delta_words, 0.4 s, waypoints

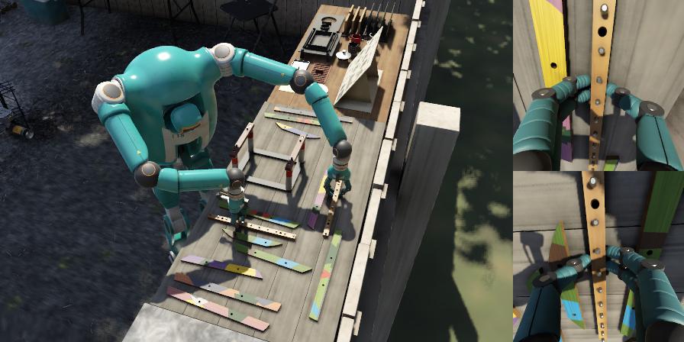R -104 1395 1191, 0 100 -1, 32 1 95, 18, tips 0 -18 146, 12 17 147, -12 17 147. L 295 1397 1340, 0 100 0, 96 0 -29, 18, tips 0 18 146, 12 -17 147, -12 -17 147. Base. Camera 2134, -2 69 73, 100 2 0

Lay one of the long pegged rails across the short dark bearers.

R up 8 close 18t500529484i500478490m500477489 L up 8 close 18t500471484i500522490m500523489 B500500500
